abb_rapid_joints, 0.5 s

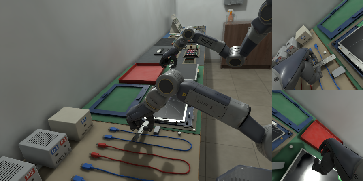R joints 50 40 -48 90 29 -79 4, 562 -312 69, 0 0 -100, 100 0 0, 12, tips 18 28 107, 17 66 107, 6 43 74, -10 40 66, -21 39 59. L joints 50 37 -57 90 26 -73 10, 560 262 28, 0 0 -100, -100 4 0, 6, tips 18 -32 107, 18 -60 108, 7 -45 63, -10 -43 56, -22 -42 51. Torso joints 550. Base. Camera 362 758 444, 34 -84 -42, -94 -33 -10
T_ROB_R: MoveAbsJ [50.5,40.3,-47.6,90.3,29.4,-79.1,4.3], vmax, fine, tool0;
T_ROB_R: g_MoveTo 11.9;
T_ROB_R: Set_thumb [17.5,27.8,106.6];
T_ROB_R: Set_index [17.4,66.0,107.4];
T_ROB_R: Set_middle [6.2,43.4,74.1];
T_ROB_R: Set_ring [-9.8,39.8,65.7];
T_ROB_R: Set_little [-21.2,39.4,59.5];
T_ROB_L: MoveAbsJ [50.1,36.7,-56.6,90.4,25.8,-72.8,9.8], vmax, fine, tool0;
T_ROB_L: g_MoveTo 5.9;
T_ROB_L: Set_thumb [17.9,-31.5,107.1];
T_ROB_L: Set_index [18.4,-59.8,108.5];
T_ROB_L: Set_middle [6.6,-45.0,63.0];
T_ROB_L: Set_ring [-9.9,-42.9,55.9];
T_ROB_L: Set_little [-21.7,-41.7,50.7];
Set_torso [549.5];
Set_base [0.0,0.0,0.0];

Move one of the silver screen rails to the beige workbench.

T_ROB_R: g_MoveTo 12.1;
T_ROB_R: Set_thumb [17.5,27.9,106.6];
T_ROB_R: Set_index [17.4,65.8,107.3];
T_ROB_R: Set_middle [6.2,43.5,74.3];
T_ROB_R: Set_ring [-9.8,39.7,65.7];
T_ROB_R: Set_little [-21.0,39.5,59.5];
T_ROB_L: MoveAbsJ [51.4,34.1,-58.3,87.5,23.2,-68.4,10.4], vmax, fine, tool0;
T_ROB_L: g_MoveTo 0.0;
T_ROB_L: Set_thumb [18.0,-39.7,102.4];
T_ROB_L: Set_index [20.3,-50.1,103.2];
T_ROB_L: Set_middle [6.6,-44.3,63.5];
T_ROB_L: Set_ring [-10.0,-43.2,55.8];
T_ROB_L: Set_little [-21.3,-41.7,50.6];
